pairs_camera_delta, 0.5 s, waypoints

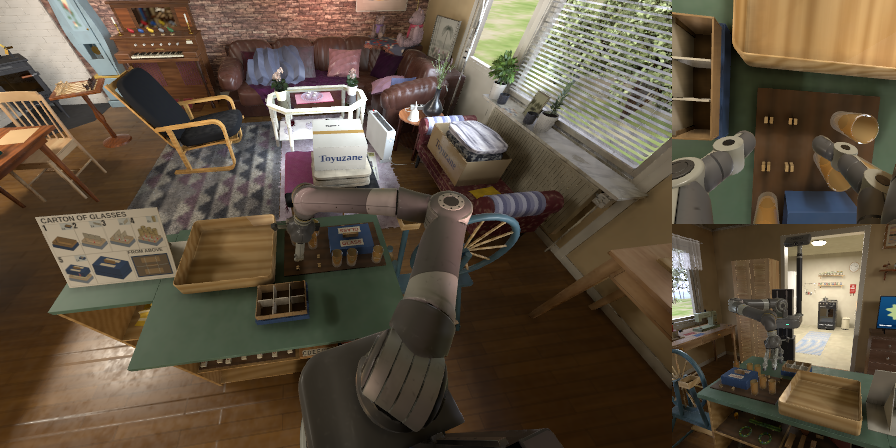R -153 92 949, -23 61 76, -15 -79 59, 61, tips 0 -43 176, 30 125 157, 0 41 178, -30 125 157. Base. Camera 916, 0 -66 -75

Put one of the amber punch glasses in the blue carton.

position x=+25 y=-57 z=+48 rotation rx=-0.5 ry=+16.7 rz=+27.7 grip=+1 thumb thumb_x=+0 thumb_y=+0 thumb_z=+0 index index_x=+0 index_y=+0 index_z=+0 middle middle_x=+0 middle_y=+0 middle_z=+0 ring ring_x=+0 ring_y=+0 ring_z=+0 | base forward=+0 left=+0 turn_left=+0.0
